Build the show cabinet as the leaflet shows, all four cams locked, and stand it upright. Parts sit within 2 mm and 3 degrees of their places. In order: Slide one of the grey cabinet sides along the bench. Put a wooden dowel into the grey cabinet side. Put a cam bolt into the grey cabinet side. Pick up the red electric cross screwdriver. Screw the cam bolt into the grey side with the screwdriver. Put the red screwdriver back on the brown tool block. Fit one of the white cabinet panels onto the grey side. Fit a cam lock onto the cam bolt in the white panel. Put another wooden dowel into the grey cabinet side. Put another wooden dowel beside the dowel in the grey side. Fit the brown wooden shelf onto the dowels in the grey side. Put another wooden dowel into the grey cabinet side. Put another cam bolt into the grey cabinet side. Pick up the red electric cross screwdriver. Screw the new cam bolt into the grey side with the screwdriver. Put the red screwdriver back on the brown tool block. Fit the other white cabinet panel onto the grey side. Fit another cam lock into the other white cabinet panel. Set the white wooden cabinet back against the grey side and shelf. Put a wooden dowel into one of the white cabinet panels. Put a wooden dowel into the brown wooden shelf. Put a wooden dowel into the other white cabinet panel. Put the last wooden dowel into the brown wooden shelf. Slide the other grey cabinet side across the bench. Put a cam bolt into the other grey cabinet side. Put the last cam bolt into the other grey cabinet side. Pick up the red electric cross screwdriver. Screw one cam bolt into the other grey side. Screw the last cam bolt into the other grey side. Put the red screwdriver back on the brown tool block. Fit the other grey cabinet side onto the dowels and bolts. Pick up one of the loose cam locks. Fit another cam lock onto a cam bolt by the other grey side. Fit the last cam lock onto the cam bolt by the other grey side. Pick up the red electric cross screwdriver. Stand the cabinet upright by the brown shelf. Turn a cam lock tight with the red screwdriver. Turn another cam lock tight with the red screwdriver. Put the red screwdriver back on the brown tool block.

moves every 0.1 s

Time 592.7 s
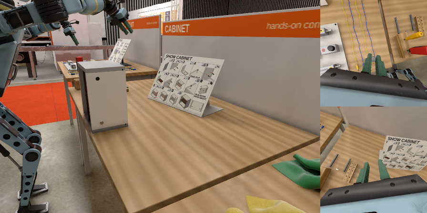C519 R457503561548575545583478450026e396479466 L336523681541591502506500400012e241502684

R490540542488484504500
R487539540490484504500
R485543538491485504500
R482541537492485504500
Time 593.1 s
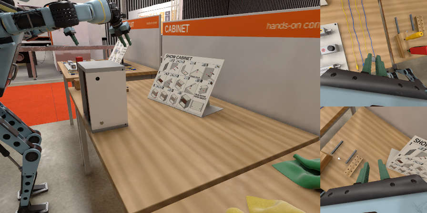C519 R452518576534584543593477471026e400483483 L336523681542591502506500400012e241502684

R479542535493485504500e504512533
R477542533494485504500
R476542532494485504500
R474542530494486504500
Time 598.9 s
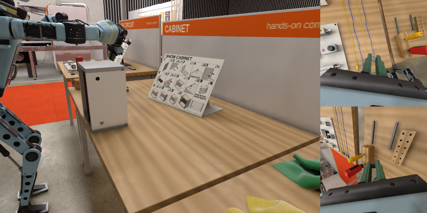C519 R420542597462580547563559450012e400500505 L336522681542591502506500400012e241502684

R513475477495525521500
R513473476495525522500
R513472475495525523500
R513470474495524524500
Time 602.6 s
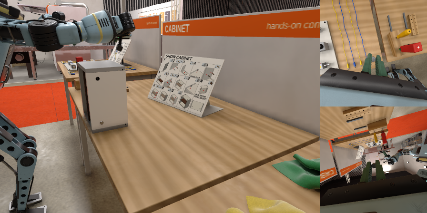C519 R439510531456534583411500454012e397503447 L337522665542591502506500400012e243502668

B487470500
B487468500
B486467500
B485465500
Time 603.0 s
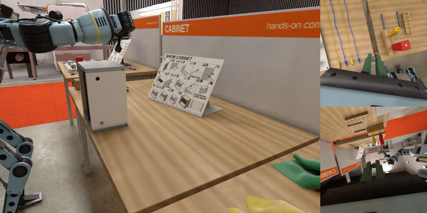C519 R440510515457534583411500454012e398503432 L339523648542591502506500400012e245502653

B484463500
B484462499
B484462499
B484461500
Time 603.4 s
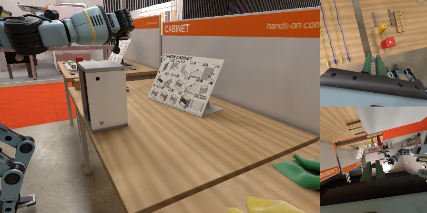C519 R442510496457534583411500454012e400503414 L341522630542591502505500400012e246502635

B483460500
B483460500
B483460500
B483460500
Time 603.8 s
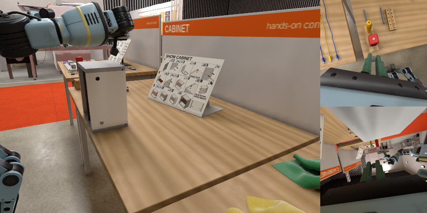C519 R444510478457534583411500454012e401503395 L342522611542591502505500400012e248502617

B483461499
B484462499
B484463500
B485464500
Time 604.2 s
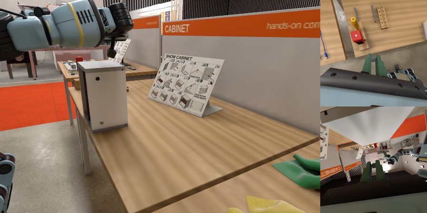C519 R445510460457534583411500454012e403503377 L344522593542591502505500400012e250502599

B485465500
B486467500
B487469500
B488470499
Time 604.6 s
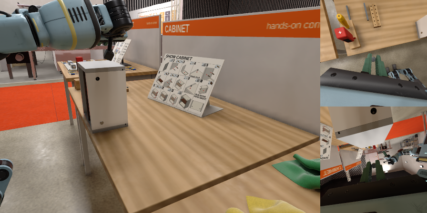C519 R446510444457534584411500454012e404503362 L345522578542591502505500400012e251502583

B488472499
B489475500
B490478500
B492481500
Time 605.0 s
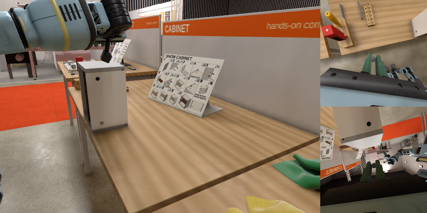C519 R447510433457534584411500454012e405503349 L346522566542591502505500400012e252502571

B493484500
B494486500
B495489500
B497492500
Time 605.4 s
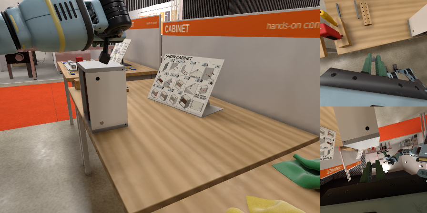C519 R448510427457534584411500454012e406503343 L347522561542591502505500400012e253502564

B498495500
hold
hold
hold
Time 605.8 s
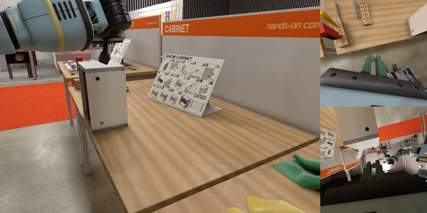C519 R448510426457534584411500454012e406503341 L347522560542591502505500400012e253502563

R499508503
R498519505
R496536509
R495548513
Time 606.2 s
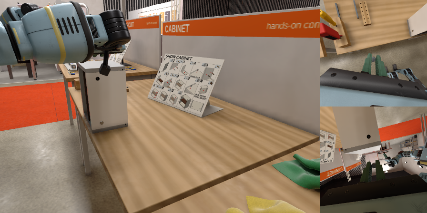C519 R447521429457534583411500454012e405507342 L347522560542591502505500400012e253502563

R495555515
R495553514e499520508
R496540510
R497525507
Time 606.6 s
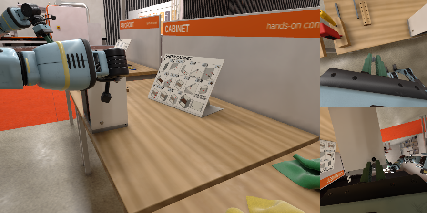C519 R445539434457534583411500454012e405516345 L347523560542591502505500400012e253502563

R499512503
R500504501
hold
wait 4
R500500499
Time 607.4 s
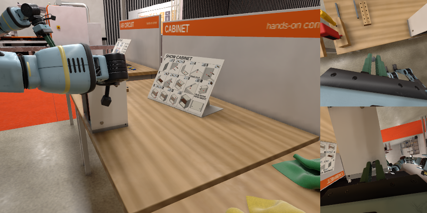C519 R444542435457534583411500454012e405517345 L347522560542591502505500400012e253502563

hold
hold
hold
R497500506499500500500
R495501510
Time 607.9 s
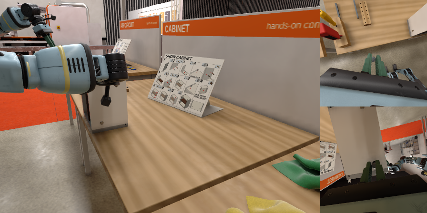C519 R444543435457535583411500454012e405517345 L347522560542591502505500400012e253502563

R496501508499500500500
R498501503
hold
hold
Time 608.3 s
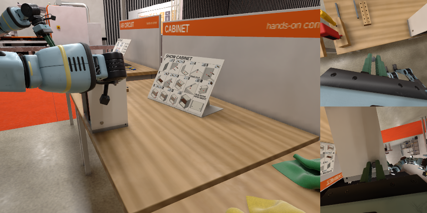C519 R443543437457535583411499454012e405517346 L347522560542591502505500400012e253502563

hold
R500500501500500499500
R499500503
R498500503
R499500503
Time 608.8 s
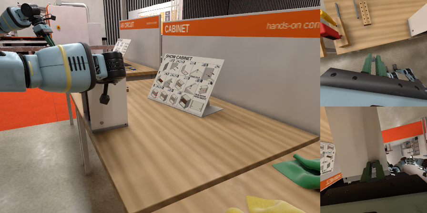C519 R442543438457536583411500454012e405517346 L347522560542591502505500400012e253502563

hold
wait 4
R499500501
R498500502
hold
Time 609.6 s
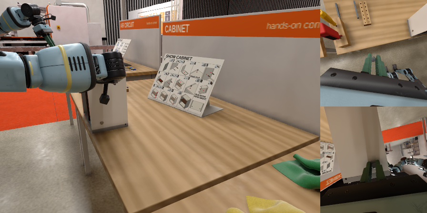C519 R442543439457536583411500454012e405517346 L347522560542591502505500400012e253502563

hold
R500499501500500500500
hold
R500499501500500500515
R500499501500500500508
hold
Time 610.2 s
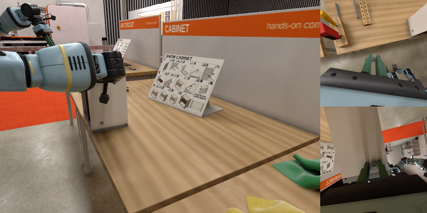C519 R442543439458536583411500454020e405517346 L347522560542591502505500400012e253502563

hold
R500501499
R502502495
R503503492
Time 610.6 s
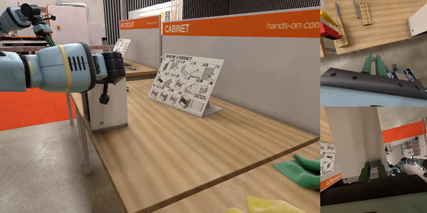C519 R442543438458536583411500454020e405517346 L347522560542591502505500400012e253502563

R503502493
hold
hold
hold
R500500500500500500479
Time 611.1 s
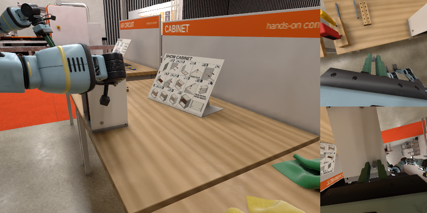C519 R443544437458536583411500454020e404517345 L347522560542591502505500400012e253502563

hold
hold
hold
R499501502
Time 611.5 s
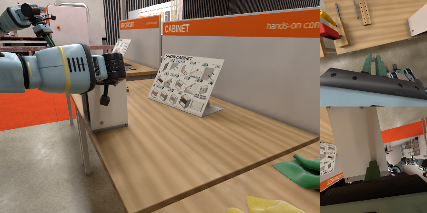C519 R443544437458536583411500454000e404517345 L347522560542591502505500400012e253502563

R498501505499500501500
R497501506
R497500506
R497500505
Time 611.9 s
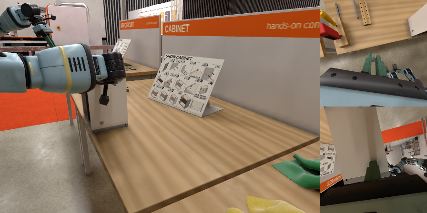C519 R442544439457536583411499454000e405518346 L347522560542591502505500400012e253502563

hold
hold
hold
R504500491
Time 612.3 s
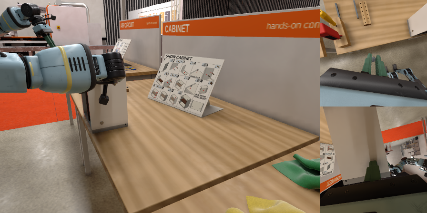C519 R442544439457536583411499454000e405518346 L347522560542591502505500400012e253502563

R509500482
R512500476
R511500478e500495496
R507500487
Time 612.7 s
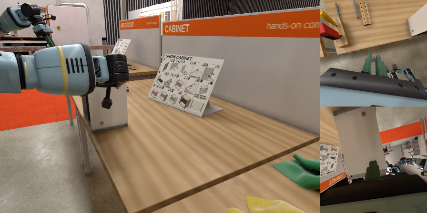C519 R446544431457536583411499454000e404517344 L347522560542591502505500400012e253502563

R502500496
hold
hold
hold
L504502496497498502500
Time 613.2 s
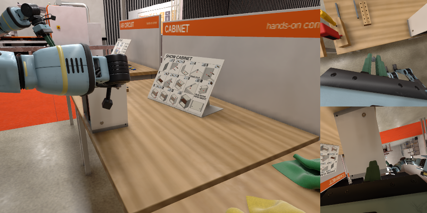C519 R446544430457536583411499454000e404516344 L347522560542591502505500400013e253502563

L509504490493494504500
L517508481487489506500
L523510474482485509500
L527512469478483511500
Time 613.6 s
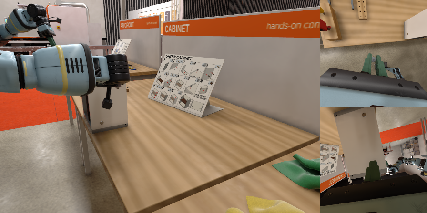C519 R446544430457537583411499454000e404516344 L354525552534594491521483404013e266507564

L530512467477482512500
L530512467477481512500
L530511466477481512500
L531510466476481511500
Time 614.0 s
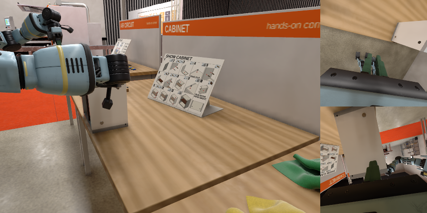C519 R447544430457537583411499454000e404516344 L367530538523591466550459424013e284513561

L532510466476481511500e529512489
L532510467477481512500
L532510467477481512500
L532511467476480512500
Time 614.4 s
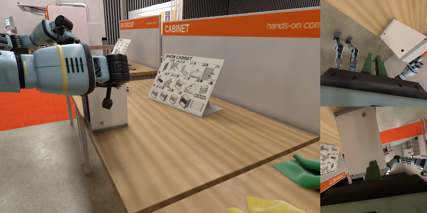C519 R447544430457537583411499454000e404516344 L379534526521581445573450454013e297519556

L533509468476480511500
L533508468477481511500
L533508468477481511500
L534508468477481511500
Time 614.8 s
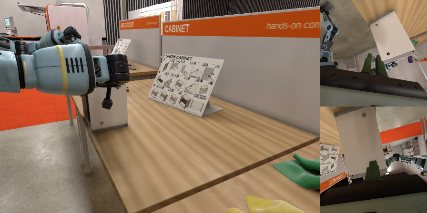C519 R446544430457537583411499454000e404516344 L395539510528559424590457500013e305528549

L534508469477481511500
L533508471477481511500
L530507474479483510500e507518484
L522505481485487507500
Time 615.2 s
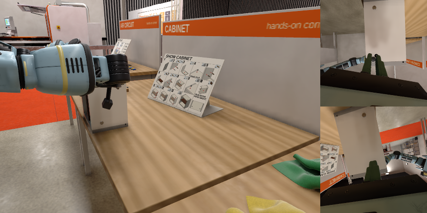C519 R447544430457537583411499454000e404516344 L408542499540540418591476533013e311536541

L514503489491492505500
L507501495496496502500
hold
hold
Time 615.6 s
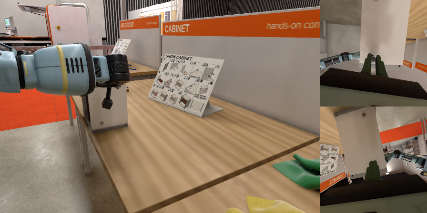C519 R447544430457536583411499454000e404516344 L413543494547533418588486545013e312538539

L499500500500500500500
hold
hold
hold
L502501494500499501500
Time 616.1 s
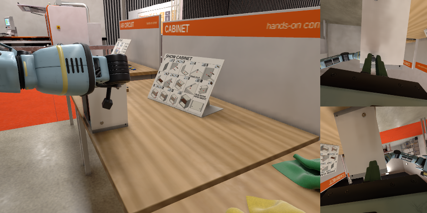C519 R447544430457536583411499454000e404516344 L413543494547533418588486545013e311539539

L503501488500498502500
L503501490
L501500497
hold
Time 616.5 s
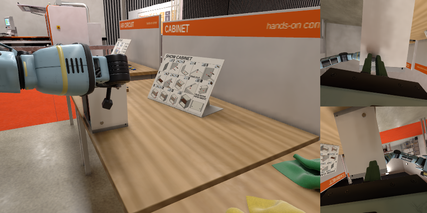C519 R447544430457536583411499454000e404516344 L414543491548534419588488546013e312539538

hold
hold
hold
L501500498
L501500497
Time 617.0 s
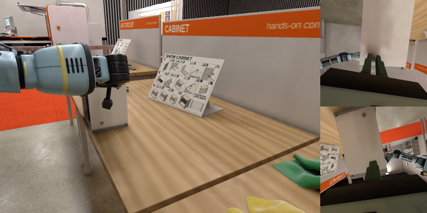C519 R446544430457536583411499454000e404516344 L414543491548533419588488546013e312539538

L501500497
L501500498
L501500498
hold
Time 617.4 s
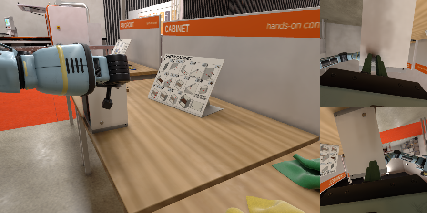C519 R446544430457536583411499454000e404516344 L415543490548533419588488546013e313539538

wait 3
L501499498
L501499497
hold
hold
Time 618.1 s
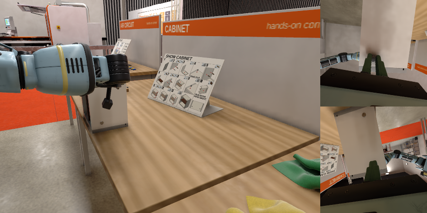C519 R447544430457536583411499454000e404516344 L415543489548534419588488546013e313539537

hold
L500499499500500500514
L500499499500500500507
hold
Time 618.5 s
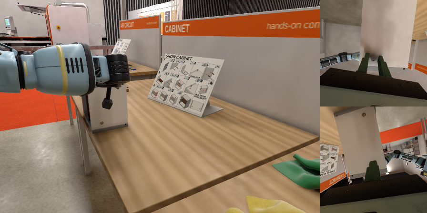C519 R446544430457536583411499454000e404516344 L415543489548534419588488546026e313539537

hold
hold
hold
L499502502
L497503507
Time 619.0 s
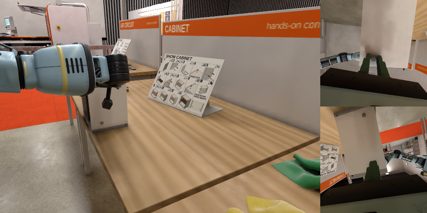C519 R447544430457536583411499454000e404516344 L415543489548534419588488546020e313539537

L497502508500500499500
L498501505
hold
hold
hold
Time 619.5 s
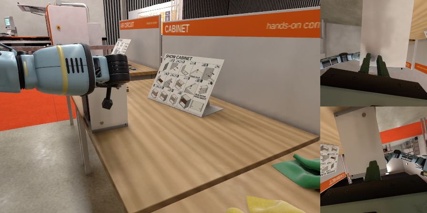C519 R447544430457536583411499454000e404516344 L414544491548533419588487546020e312539538

L500500500500500500480
hold
hold
hold
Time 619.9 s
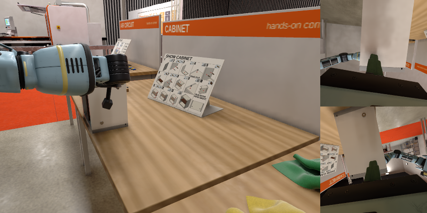C519 R446544430457536583411499454000e404516344 L414544491548533419588487546000e312539538

L501500498
L502500496500500501500
L503500495
L503500495
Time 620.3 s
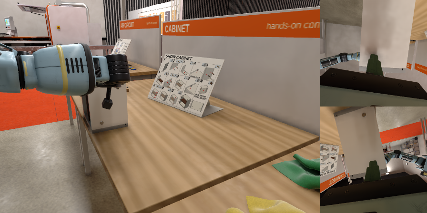C519 R446544430457536583411499454000e404516344 L415544490548534419588488546000e313539537

L502500496
L501500497
hold
L501500499
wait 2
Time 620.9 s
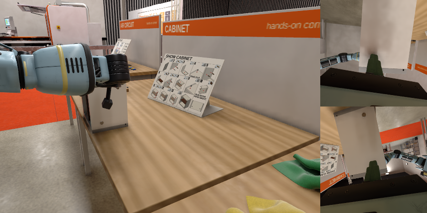C519 R446544430457537583411499454000e404516344 L415544489548534419588488546000e313539537

L496500508
L491500518
L488501524
L488501522
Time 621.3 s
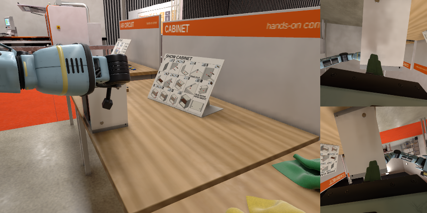C519 R447544430457536583411499454000e404516344 L413544494548534419588488546000e310539540

L493500513
hold
hold
hold
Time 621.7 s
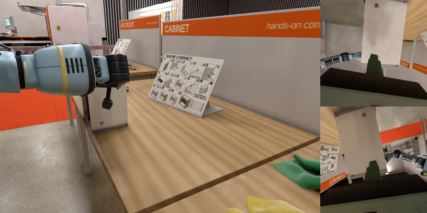C519 R447544430457536583411499454000e404516344 L410544499548534419588488546000e308539541

hold
R500494500
R500485500 L500500500
R500472499
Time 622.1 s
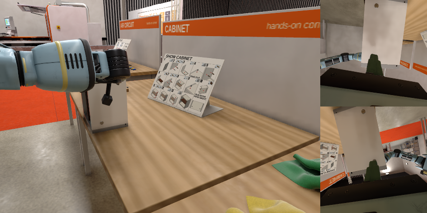C519 R447540430457536583411499455000e405515344 L410544499548534419588488546000e308539541

R500463500
R500458500
R499459500
R500468500e502485498
